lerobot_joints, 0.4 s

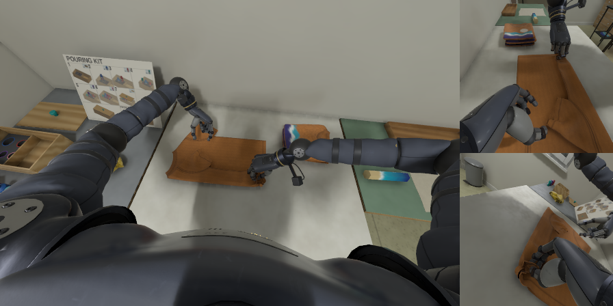R joints 76 43 -116 109 100 -28 -42, 364 -73 27, -9 3 -100, -6 100 4, 0, tips 17 42 122, 24 57 125, 7 57 124, -10 43 56, -22 42 51. L joints 54 32 -58 63 94 -92 -39, 499 191 73, -57 9 -82, -22 94 26, 29, tips 15 -16 124, 15 -77 125, 6 -44 74, -10 -40 66, -22 -39 59. Torso joints 744. Base. Head 8 60. Camera 116 10 639, 49 7 -87, 14 -99 0
{"right_j1.pos": 75.7, "right_j2.pos": 42.7, "right_j3.pos": -115.9, "right_j4.pos": 108.9, "right_j5.pos": 99.6, "right_j6.pos": -28.4, "right_j7.pos": -42.3, "right_grip.pos": 0, "right_thumb_x.pos": 16.6, "right_thumb_y.pos": 41.9, "right_thumb_z.pos": 122.5, "right_index_x.pos": 24.2, "right_index_y.pos": 56.9, "right_index_z.pos": 124.8, "right_middle_x.pos": 6.7, "right_middle_y.pos": 56.8, "right_middle_z.pos": 124.5, "right_ring_x.pos": -10.1, "right_ring_y.pos": 43.4, "right_ring_z.pos": 55.7, "right_little_x.pos": -21.9, "right_little_y.pos": 42.1, "right_little_z.pos": 50.8, "left_j1.pos": 54.1, "left_j2.pos": 32.0, "left_j3.pos": -57.6, "left_j4.pos": 63.3, "left_j5.pos": 94.2, "left_j6.pos": -92.4, "left_j7.pos": -39.0, "left_grip.pos": 30, "left_thumb_x.pos": 14.6, "left_thumb_y.pos": -16.5, "left_thumb_z.pos": 124.2, "left_index_x.pos": 15.1, "left_index_y.pos": -77.4, "left_index_z.pos": 125.4, "left_middle_x.pos": 6.1, "left_middle_y.pos": -44.0, "left_middle_z.pos": 74.1, "left_ring_x.pos": -9.8, "left_ring_y.pos": -39.9, "left_ring_z.pos": 65.8, "left_little_x.pos": -21.6, "left_little_y.pos": -38.7, "left_little_z.pos": 59.2, "t1.pos": 744.2, "forward.pos": 0.0, "left.pos": 0.0, "turn_left.pos": 0.0, "pan.pos": 8.1, "tilt.pos": 60.1}

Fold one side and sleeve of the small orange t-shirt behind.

{"right_j1.pos": 73.0, "right_j2.pos": 46.8, "right_j3.pos": -112.2, "right_j4.pos": 110.0, "right_j5.pos": 105.3, "right_j6.pos": -28.5, "right_j7.pos": -50.6, "right_grip.pos": 0, "right_thumb_x.pos": 17.0, "right_thumb_y.pos": 51.8, "right_thumb_z.pos": 119.0, "right_index_x.pos": 22.5, "right_index_y.pos": 49.0, "right_index_z.pos": 121.9, "right_middle_x.pos": 5.8, "right_middle_y.pos": 51.2, "right_middle_z.pos": 122.0, "right_ring_x.pos": -10.2, "right_ring_y.pos": 43.1, "right_ring_z.pos": 55.7, "right_little_x.pos": -21.5, "right_little_y.pos": 42.1, "right_little_z.pos": 50.7, "left_j1.pos": 54.1, "left_j2.pos": 32.0, "left_j3.pos": -57.6, "left_j4.pos": 63.3, "left_j5.pos": 94.2, "left_j6.pos": -92.4, "left_j7.pos": -39.0, "left_grip.pos": 30, "left_thumb_x.pos": 14.7, "left_thumb_y.pos": -16.2, "left_thumb_z.pos": 124.2, "left_index_x.pos": 15.1, "left_index_y.pos": -76.8, "left_index_z.pos": 125.4, "left_middle_x.pos": 5.7, "left_middle_y.pos": -44.0, "left_middle_z.pos": 73.3, "left_ring_x.pos": -9.8, "left_ring_y.pos": -39.8, "left_ring_z.pos": 65.8, "left_little_x.pos": -21.1, "left_little_y.pos": -39.0, "left_little_z.pos": 58.5, "t1.pos": 744.2, "forward.pos": 0.0, "left.pos": 0.0, "turn_left.pos": 0.0, "pan.pos": 8.2, "tilt.pos": 60.0}
